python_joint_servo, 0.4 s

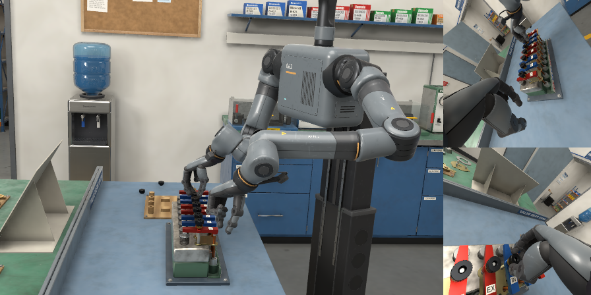R joints 12 9 -51 100 -20 -115 107, 449 -78 179, 0 0 -100, 49 -87 0, 18, tips 16 30 123, 25 65 124, 6 63 124, -14 43 56. L joints 15 65 -24 103 90 -58 -60, 538 300 217, 17 4 -98, -25 97 0, 13, tips 16 -26 123, 25 -67 125, 6 -43 74, -13 -40 67. Torso joints 891. Base. Camera 1129 1417 719, -44 -87 -23, -89 45 5
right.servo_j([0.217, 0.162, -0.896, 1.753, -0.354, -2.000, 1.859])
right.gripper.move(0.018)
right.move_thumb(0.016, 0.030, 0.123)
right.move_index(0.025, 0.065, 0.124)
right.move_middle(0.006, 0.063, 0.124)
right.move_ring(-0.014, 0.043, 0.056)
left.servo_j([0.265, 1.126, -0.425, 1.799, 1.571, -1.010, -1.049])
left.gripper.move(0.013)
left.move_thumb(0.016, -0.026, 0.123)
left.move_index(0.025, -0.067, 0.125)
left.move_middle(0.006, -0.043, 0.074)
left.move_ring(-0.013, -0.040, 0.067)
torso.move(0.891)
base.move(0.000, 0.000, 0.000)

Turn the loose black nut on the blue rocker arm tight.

right.servo_j([0.220, 0.179, -0.906, 1.764, -0.347, -1.984, 1.826])
right.gripper.move(0.019)
right.move_thumb(0.016, 0.029, 0.123)
right.move_index(0.025, 0.067, 0.124)
right.move_middle(0.006, 0.065, 0.124)
right.move_ring(-0.013, 0.042, 0.057)
left.servo_j([0.267, 1.125, -0.426, 1.797, 1.570, -1.010, -1.049])
left.move_ring(-0.013, -0.040, 0.066)
